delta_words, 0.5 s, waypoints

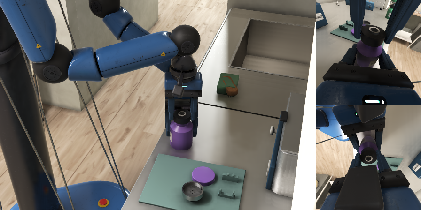R 61 694 921, 0 100 0, 100 0 -1, 47. L 61 754 923, -3 31 -95, -100 0 3, 63. Base. Camera 799, 0 58 81, 100 1 0

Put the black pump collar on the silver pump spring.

R down 3 near 1 cw 64 tipright 1 close 10 L down 2 tipaway 0 close 6 B500500500
